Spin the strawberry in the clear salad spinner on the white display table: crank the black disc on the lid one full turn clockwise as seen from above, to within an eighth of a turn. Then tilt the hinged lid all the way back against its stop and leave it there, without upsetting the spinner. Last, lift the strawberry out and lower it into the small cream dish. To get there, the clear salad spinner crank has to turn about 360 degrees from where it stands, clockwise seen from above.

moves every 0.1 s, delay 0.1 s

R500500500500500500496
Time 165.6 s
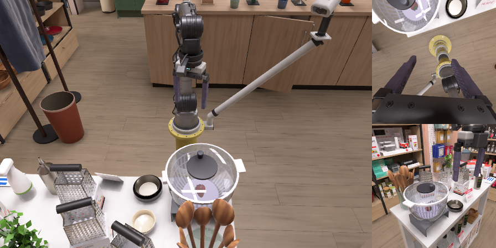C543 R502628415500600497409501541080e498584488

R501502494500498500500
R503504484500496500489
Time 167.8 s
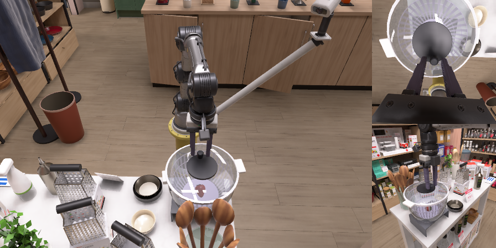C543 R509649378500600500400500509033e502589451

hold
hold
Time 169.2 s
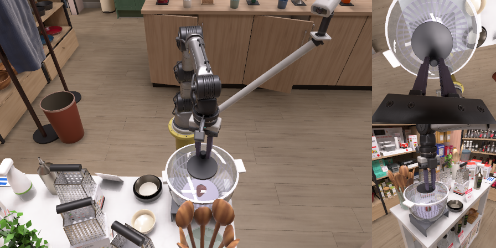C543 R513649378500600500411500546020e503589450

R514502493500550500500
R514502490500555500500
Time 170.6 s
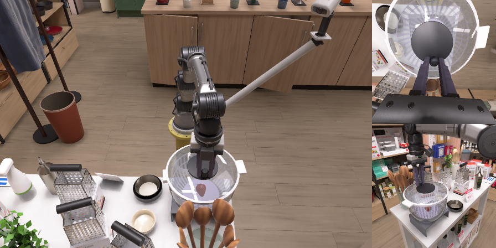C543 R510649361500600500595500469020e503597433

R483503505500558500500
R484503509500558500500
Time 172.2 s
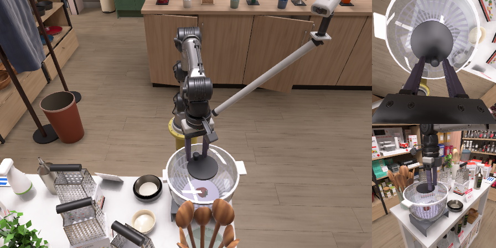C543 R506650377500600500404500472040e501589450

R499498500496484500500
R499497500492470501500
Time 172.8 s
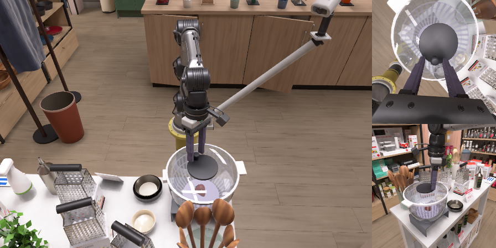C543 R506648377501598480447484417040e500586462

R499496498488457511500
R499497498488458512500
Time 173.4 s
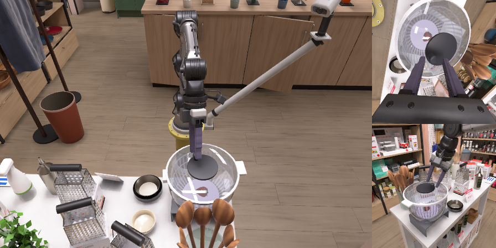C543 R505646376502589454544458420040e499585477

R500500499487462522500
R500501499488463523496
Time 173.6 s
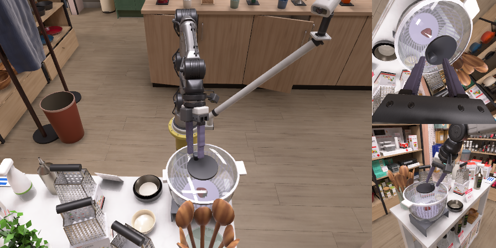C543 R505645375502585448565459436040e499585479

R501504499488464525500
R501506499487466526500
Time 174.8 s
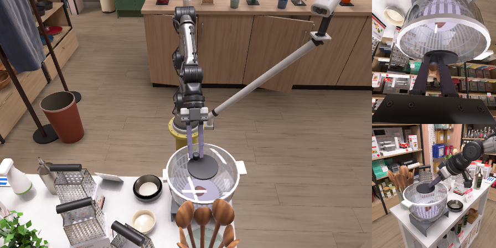C543 R506648375504570429600499504020e498587490

hold
hold
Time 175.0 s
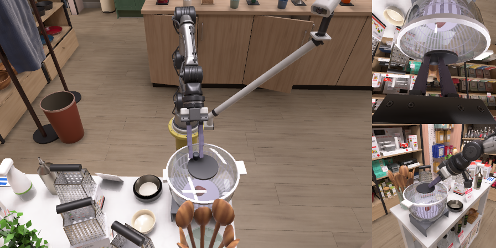C543 R506648375504570429600499504020e498587490

hold
hold
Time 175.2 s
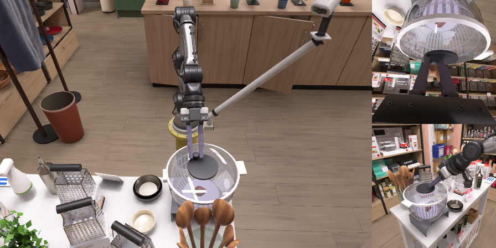C543 R506648375504570429600499504020e498587490

R501501501501506501500
R503501502501512501500
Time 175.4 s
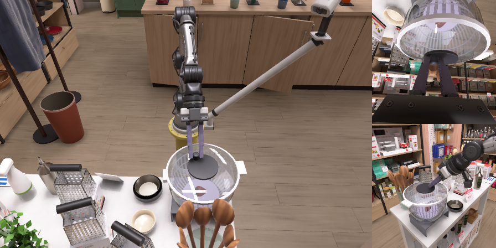C543 R506648375503571429600499503020e498587490

R504502503501516501500
R504502503501519501500
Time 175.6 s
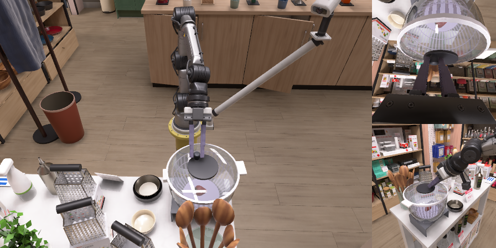C543 R507648376495571430600499492020e497587490

R504502502501521501500
R505501502500522501500
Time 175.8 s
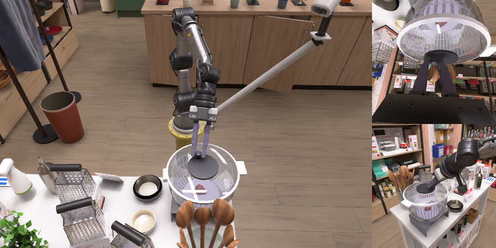C543 R508648376481571432596499473020e496587486

R504499501501521498500
R500493500502517492500
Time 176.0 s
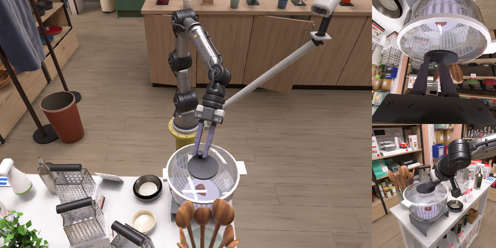C543 R509648377473571435592499461020e497587484

R496486500502512484500
R492481500502506480500
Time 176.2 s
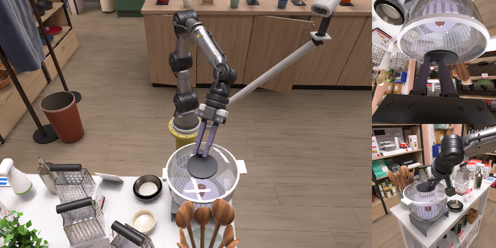C543 R508646377472574440587493451020e498587481

R489480499501502478500
R486480499501501477500
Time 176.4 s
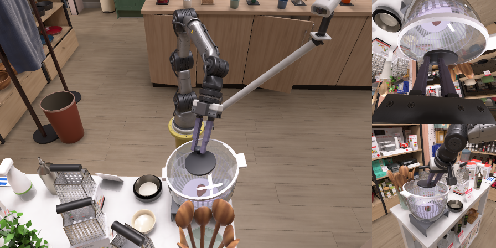C543 R506642377483579442583480448020e498586483

R484481499501501478500
R483484499501501479500
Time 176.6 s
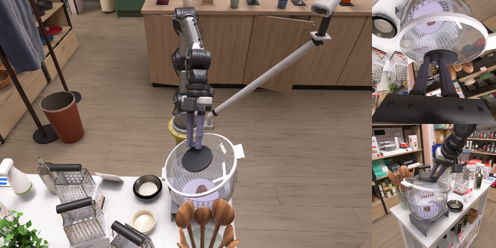C543 R503637377498582442578465448020e498586485

R482485498501501479500
R481487498502501478500
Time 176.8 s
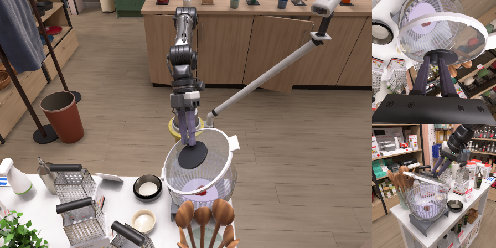C543 R499634376512581443571453447020e499586485

R480489498502501478500
R479491498502501478500
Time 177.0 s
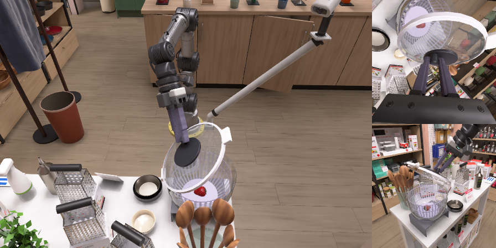C543 R495631376526579444561442447020e499585482

R478493497502501479500
R478496497502501479500
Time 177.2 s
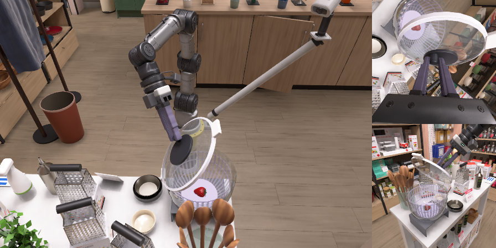C543 R490629376539574445551433446020e497585478

R477498497502501478500
R477500497502501477500
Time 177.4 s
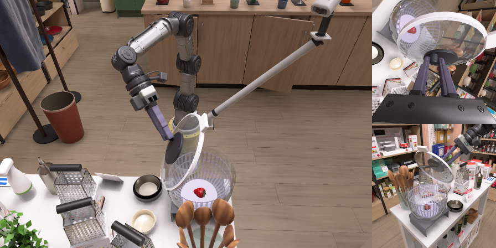C543 R485627375551567446539426446020e494586472

R477503498503501477500
R477505498503501478500
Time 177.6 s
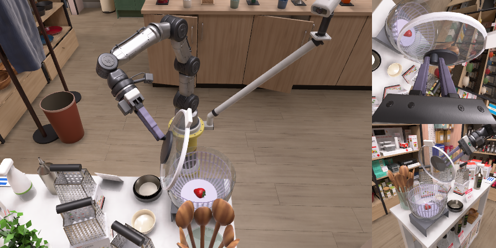C543 R480627375562557446525420445020e488587467

R479508497503501479500
R482509497503501481500
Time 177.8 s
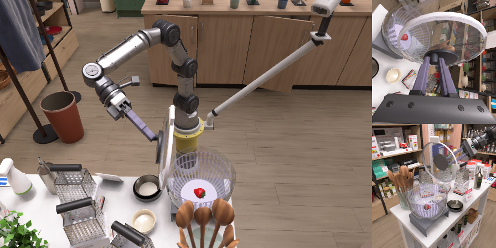C543 R475627375571545446511417445020e482589462

R485510498504500483500
R489510498504500487500
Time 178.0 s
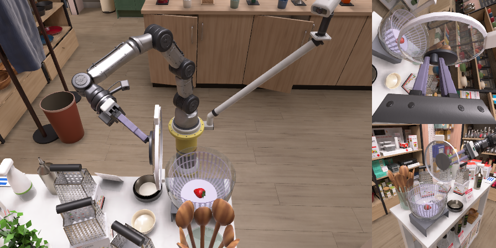C543 R470628374577535446499417444020e475592458

R493510498503500490500
R494510498503500492500
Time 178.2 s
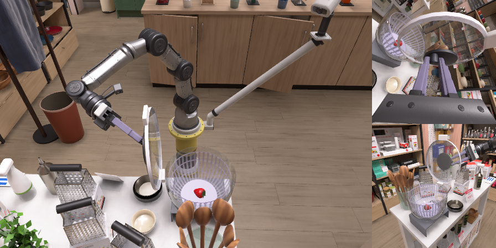C543 R467630374580526447490418444020e469595455

R496509499504500493500
hold
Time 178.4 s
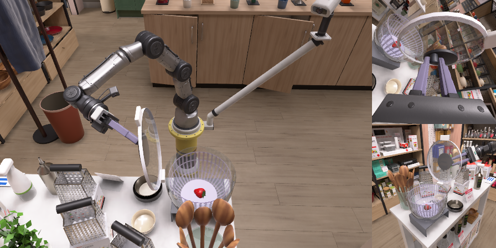C543 R465630374582522447484419443020e467596453

hold
R503505499503499500516
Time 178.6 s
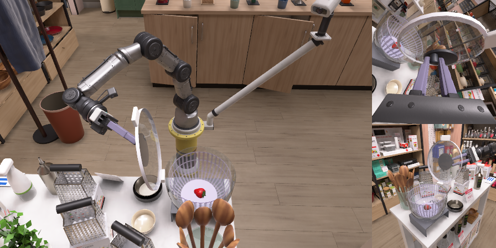C543 R465630374582521447484419443020e467596453

hold
hold
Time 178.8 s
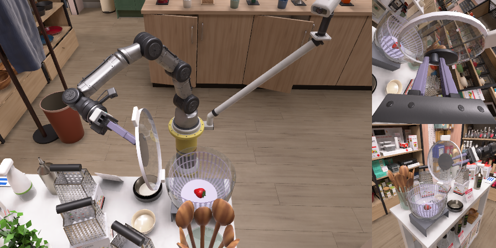C543 R465631374582522447484420443030e467596453

hold
R501501501500500501500
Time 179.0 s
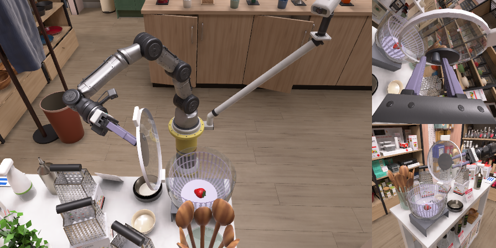C543 R466632374582522448484420442036e467596453

R493500508498499508500
R483500517495497518500
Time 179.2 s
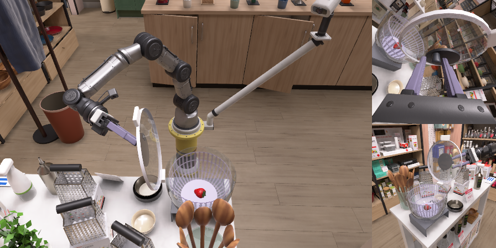C543 R465632374582524448486420442036e467596453

R484502528492495527500
R492506537491495533500
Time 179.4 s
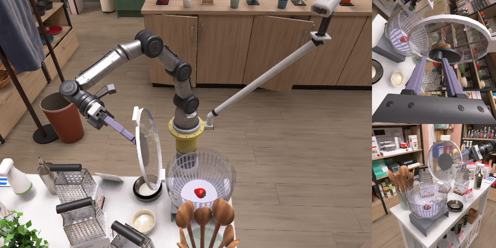C543 R461632379578535448502416446036e467595455

R500508537490496535500
R505509534490496536500
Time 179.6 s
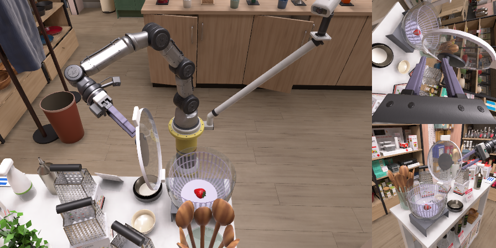C543 R460633388569550448526416453036e473592461

R507509531491496537500
R509507528491496537500
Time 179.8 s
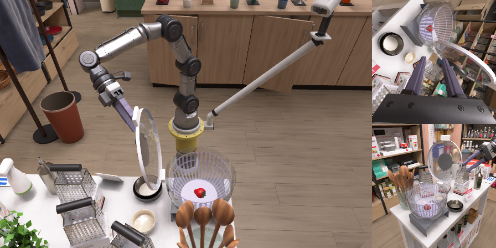C543 R462636397550566444555426461036e490587474

R515506524491495536500
R521505520491494536500
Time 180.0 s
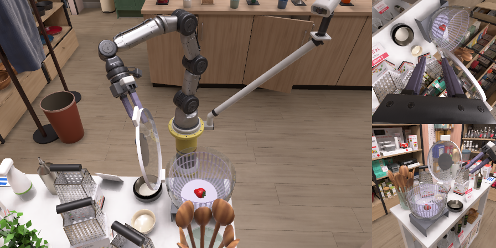C543 R465637402532574441575442469036e503587484

R529502513492493534500
R536501505492490531503
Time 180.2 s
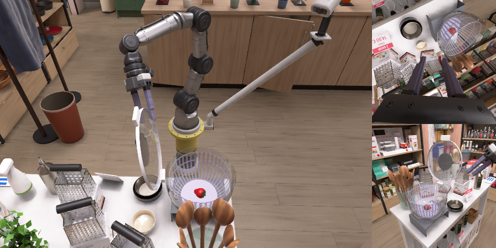C543 R472638405515577437590463476036e514590496

R540501493493486525500
R543503479496482519506
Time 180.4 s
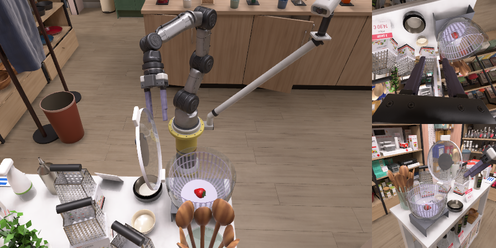C543 R478638405507576435596477484039e516591502

R541506467500478515500
R536508458502475512505
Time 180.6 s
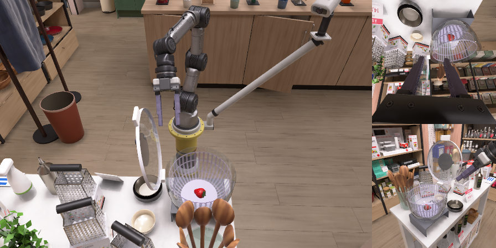C543 R487639399506575435600491499045e511593509

R532510455505474512500
R530511454507473513505
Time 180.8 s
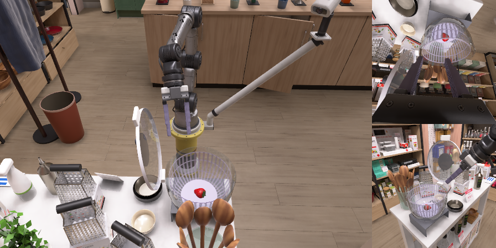C543 R495641390511578438598500518050e504590502

R528515457510472513500
R526522461513471513500
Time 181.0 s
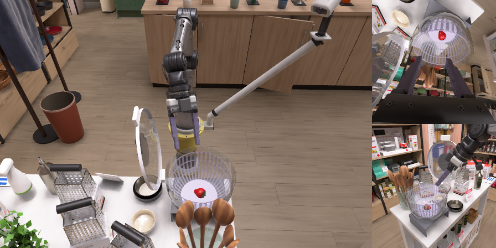C543 R501644380515583447592508539055e500588489

R521532471516471513500
R513542484518471514500
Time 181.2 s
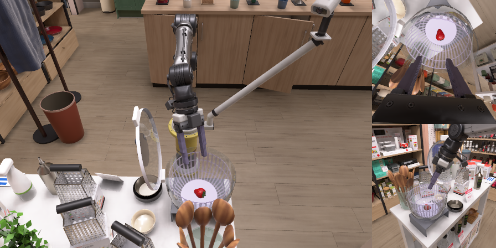C543 R507649371516590460580512559055e498587473

R506541493517474513500
R502534499515479511500
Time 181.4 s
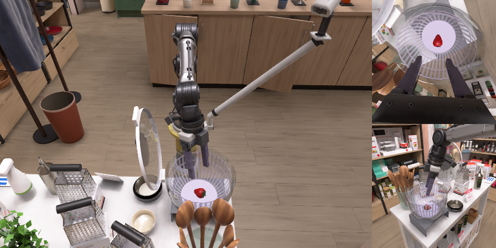C543 R509659369513597477563510577055e499589459

R500522501510487507500
R500509501504495503500
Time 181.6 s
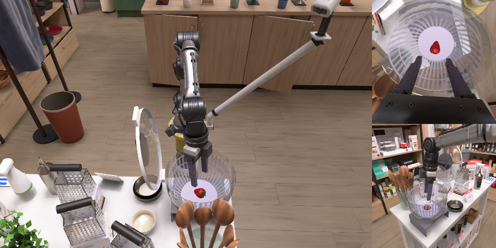C543 R509666369508599489551505586055e500592449

R499501500
hold
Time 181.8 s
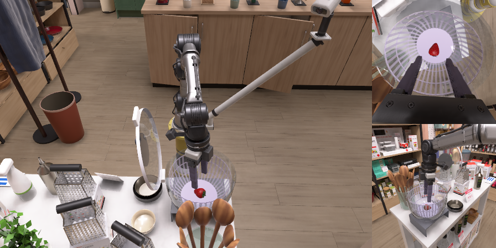C543 R509667369507599491549504587055e500593447

R500500500500501500497
R500508500500504499496
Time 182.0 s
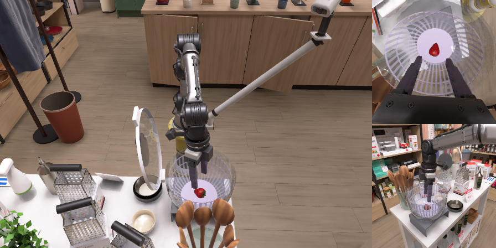C543 R509667369507599491549505587055e500593447

R501521499499510498500
R501529498499512497497
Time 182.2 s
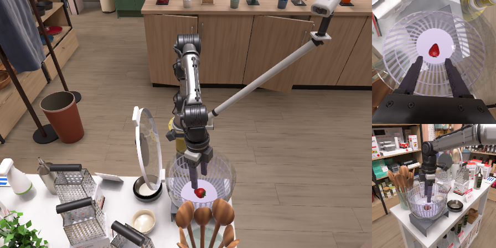C543 R509670369507599491553504585051e500593446

R502531498499509498500
R502527498499505499497
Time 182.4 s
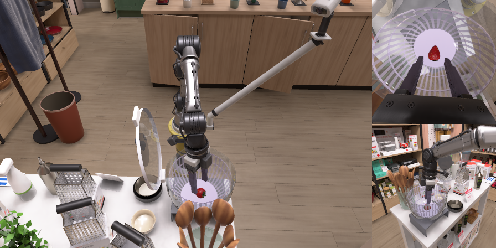C543 R509676368508599489561504580048e500594446

R502520498
R501511498500501500500
